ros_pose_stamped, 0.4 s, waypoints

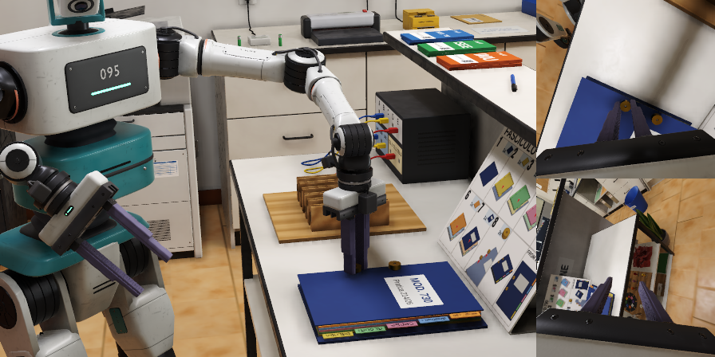R 494 -259 213, 70 31 -65, -45 -51 -73, 60. L 546 239 46, 0 0 -100, 19 98 0, 22. Base. Camera 1426 -1100 786, -60 73 -33, 78 62 -4
right_pose: {position: {x: 0.4944, y: -0.2585, z: 0.2133}, orientation: {x: -0.823, y: 0.382, z: -0.276, w: 0.317}}
right_gripper: {position: 0.0605}
left_pose: {position: {x: 0.5463, y: 0.2391, z: 0.0461}, orientation: {x: 0.097, y: 0.995, z: 0.001, w: 0.001}}
left_gripper: {position: 0.0222}
base: {forward: 0.0000, left: 0.0000, turn_left: 0.000}

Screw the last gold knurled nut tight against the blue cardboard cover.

right_pose: {position: {x: 0.4944, y: -0.2587, z: 0.2133}, orientation: {x: -0.823, y: 0.382, z: -0.276, w: 0.317}}
left_pose: {position: {x: 0.5458, y: 0.2378, z: 0.0461}, orientation: {x: 0.216, y: 0.976, z: 0.001, w: 0.001}}
left_gripper: {position: 0.0002}
